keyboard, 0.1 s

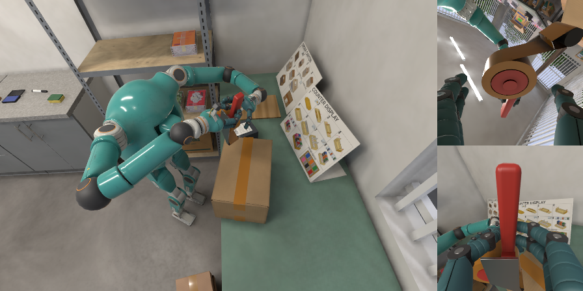R 10 556 607, 71 26 66, 61 25 -75, 16, tips 0 -19 145, 12 14 145, -12 13 145. L 15 660 707, -56 -25 -79, 62 50 -60, 126, tips 0 75 146, 12 -74 146, -12 -74 147. Base. Camera 1015, -7 78 63, 100 9 0

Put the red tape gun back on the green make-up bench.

R> x15 L> a4 s6 i1 e1
